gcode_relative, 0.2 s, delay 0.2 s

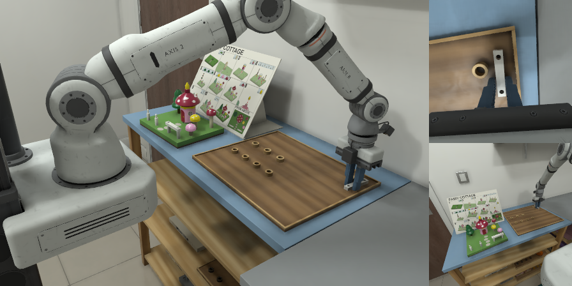R 664 -257 820, 0 0 -100, -11 -99 0, 16. Base. Camera -125 -709 1342, 53 73 -44, 81 -58 1

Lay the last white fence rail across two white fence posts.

G91 G1 X-0.5 Y1.2 Z8.5 A0.0 B0.0 C0.0 S0.0
